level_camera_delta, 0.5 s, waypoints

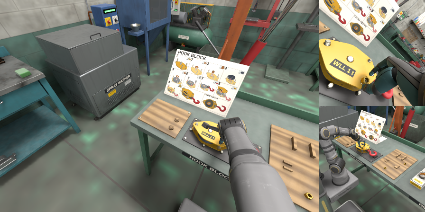R 279 512 320, -1 100 0, 73 1 68, 16, tips 13 20 105, 13 60 106, 5 36 60. Base. Camera 589, 0 69 72, 100 0 0

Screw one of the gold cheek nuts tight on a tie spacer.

R499505500500399500499t500500500i500500500m500500502 B500500500
